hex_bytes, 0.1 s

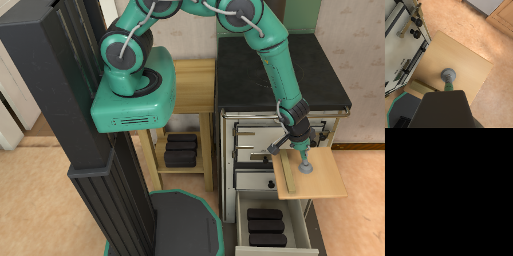R 313 758 597, 32 95 3, 49 -14 -86, 0. Camera 1493, -6 68 74, 100 8 0

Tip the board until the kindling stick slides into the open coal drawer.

7ED7F9850800800800FFF
